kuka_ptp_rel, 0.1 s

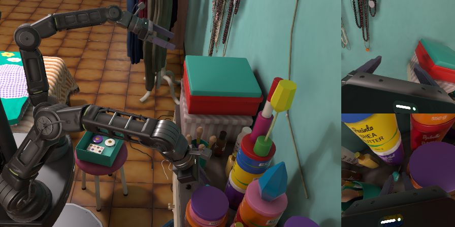R joints -51 42 -84 67 38 66 163, 675 -240 1187, 54 3 -84, -8 -99 -9, 28. L joints 17 -16 2 95 15 33 147, 570 393 1339, 93 -3 -37, 0 -100 6, 109. Torso joints 532. Camera 487 -825 1982, 7 75 -65, 100 -2 8

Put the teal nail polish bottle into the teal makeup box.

R: PTP_REL {A1 -1.95, A2 0.61, A3 -1.21, A4 2.02, A5 0.45, A6 -1.89, A7 3.08}
R: GRIP(45.2)
